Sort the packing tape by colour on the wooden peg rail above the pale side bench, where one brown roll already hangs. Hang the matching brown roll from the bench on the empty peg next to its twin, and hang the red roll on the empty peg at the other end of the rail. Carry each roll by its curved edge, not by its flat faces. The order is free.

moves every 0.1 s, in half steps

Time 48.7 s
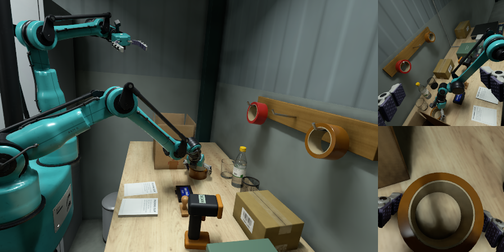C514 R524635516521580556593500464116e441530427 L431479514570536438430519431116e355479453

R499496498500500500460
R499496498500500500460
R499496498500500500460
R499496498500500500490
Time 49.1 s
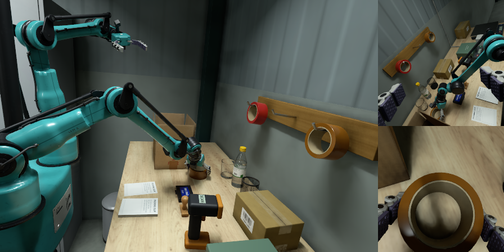C514 R524635516521580556593500464103e441530427 L431479514570536438430519431116e355479454

R499496498500500500490
R499496498500500500490
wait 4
R497472497
R497444497502502499500
R495408494503504497500
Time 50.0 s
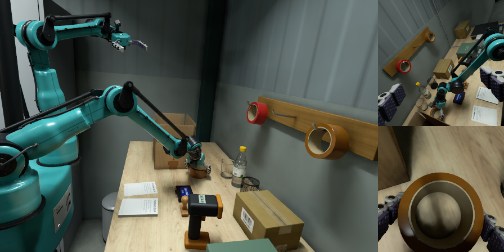C514 R524632516521580556593500464103e440528427 L431479514570536438430519431116e355479454

R495380489507506490500
R501366478512512482500
R509362465517518475500
R517370449521524469500
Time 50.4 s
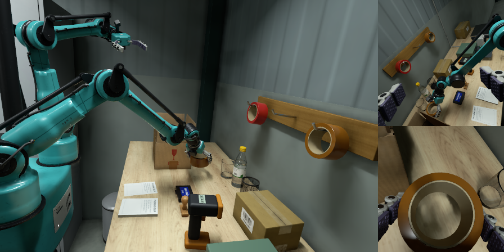C514 R524616514528577558592496460103e433514422 L431479514570536438430519431116e355479453

R523380435523528468500
R529392422525530467500
R533404413524530465500
R535414408524530465500
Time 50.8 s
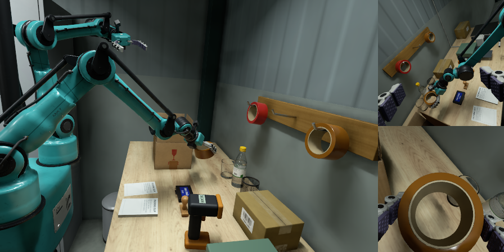C514 R529595502552560560581486444103e425502414 L431479514570536438430519431116e355479454

R537422402524528465500
R538424400524528465500
R539426397525528463500
R539426395525528463500
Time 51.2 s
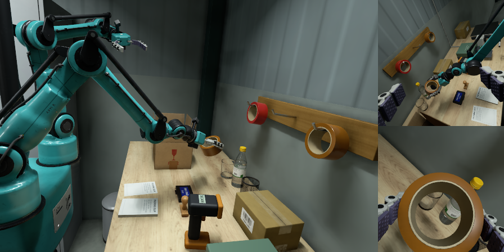C514 R536584487571540558568480430103e422497407 L431479514570536438430519431116e355479454

R539426395525528463500
R539426395525526463500
R539428395524524461500
R539428395521524460500
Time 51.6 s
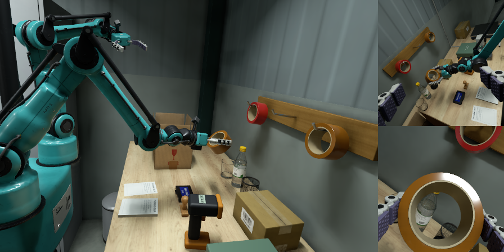C514 R542572471585517550553479418103e423495404 L431479514570536438430519431116e355479454

R539428395521524460500
R538430398520522462500
R537430400520520462500
R535428406520518461500
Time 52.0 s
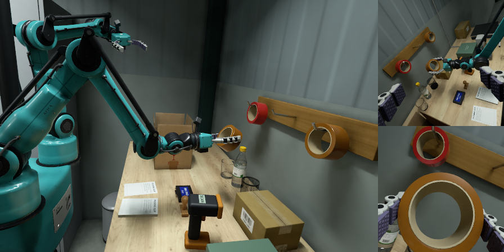C514 R548563457591496541539479410103e426497401 L431479514570536438430519431116e355479454

R536424409518516461500
R539420417517516460500
R542414422517514460500
R546404436516512462500
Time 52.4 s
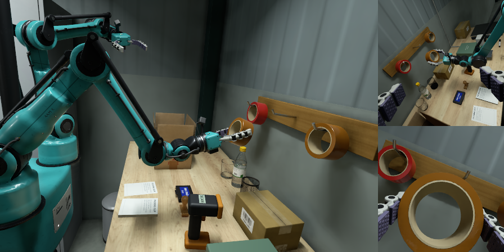C514 R556549442590470530525482405103e431500398 L431479514570536438430519431116e355479454

R548398450515508465500
R548398470511506471500
R543404488508502479500
R535418500
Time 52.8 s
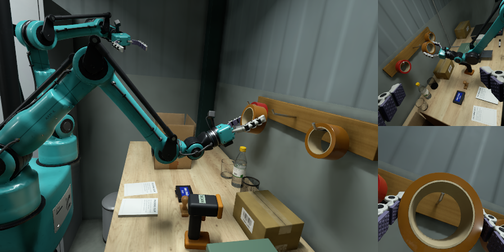C514 R563536436586455524519484403103e434501397 L431479513570536438430519431116e355479454

R526434504501500493500
R517456503
R507476501501500497500
R502488499
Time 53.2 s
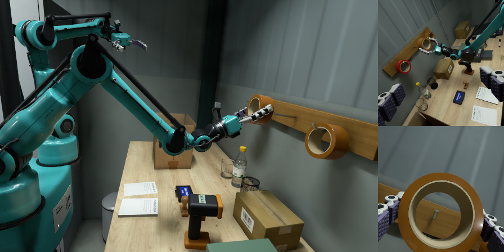C514 R568526437584451524519485403103e433501396 L431479514570536438430519431116e355479454

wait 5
R497496497
hold
hold
R519504503
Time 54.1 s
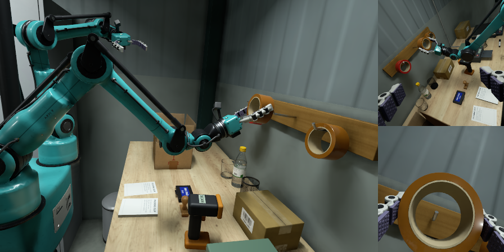C514 R568526437584451524519485403103e433501396 L431479514570536438430519431116e355479454

R545512508
R572520514
R586524516
R588522515
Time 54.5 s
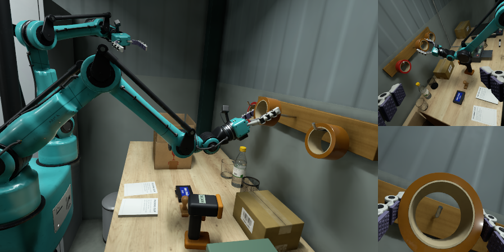C514 R577529439584450524519485403103e439507398 L431479514570536438430519431116e355479454

R583520513
R573520511
R561524510
R544530506
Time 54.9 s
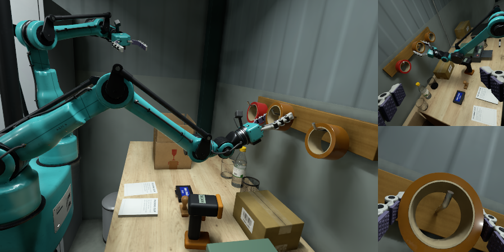C514 R590533442584450524519485403103e447518400 L431479514570536438430519431116e355479454

R528534503
R513530501
R504524498
R499514498
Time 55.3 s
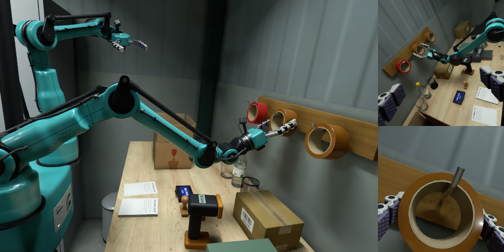C514 R594538443584450524519485403103e451524401 L431479514570536438430519431116e355479454

R497506499
hold
hold
hold
R497502499498500501513
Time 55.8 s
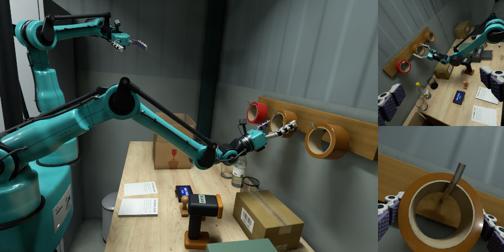C514 R594539443583450524519485403103e451525401 L431479513570536438430519431116e355479454

hold
hold
hold
hold
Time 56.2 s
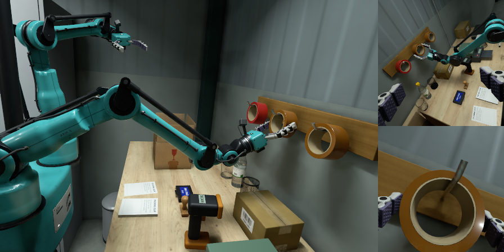C514 R594540443584451524519484403116e451525401 L431479514570536438430519431116e355479454

hold
R487496495
R470500492
R444504488
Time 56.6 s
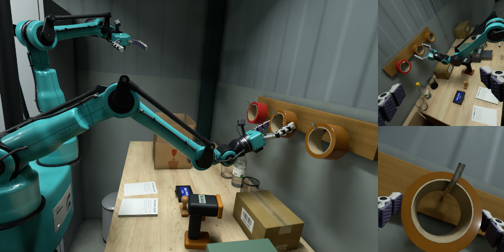C514 R592540442584451524519484403116e451523401 L431479514570536438430519431116e355479454

R420508483
R400510481
R386512476
R382510476
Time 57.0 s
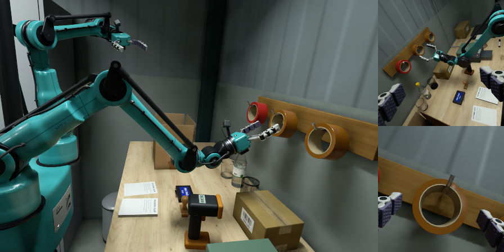C514 R578542440584451524519484403116e445515400 L431479514570536438430519431116e355479454

R386510476
R396508478
R413506482
R436502485
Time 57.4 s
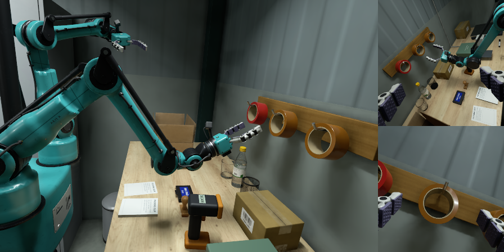C514 R560544436584451524519484403116e439508399 L431479514570536438430519431116e355479454

R463500490
R482498495
hold
hold
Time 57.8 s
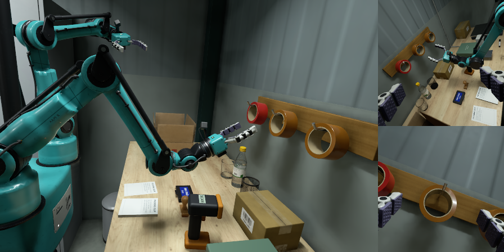C514 R557544435584451524519484403116e438506399 L431479514570536438430519431116e355479454

hold
hold
hold
hold
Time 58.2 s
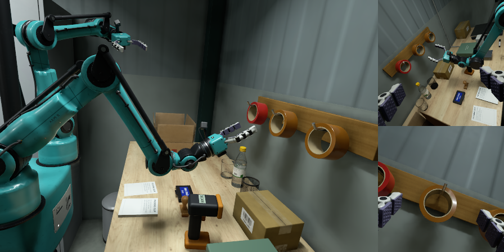C514 R557544435584451524519484403116e438506399 L431479514570536438430519431116e355479454

hold
hold
hold
hold
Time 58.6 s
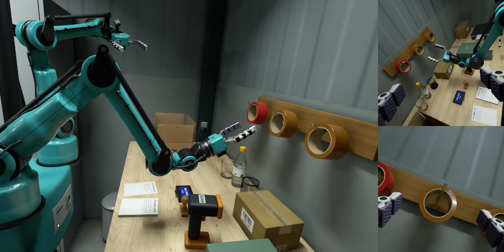C514 R557544435584451524519484403116e438506399 L431479514570536438430519431116e355479454

done
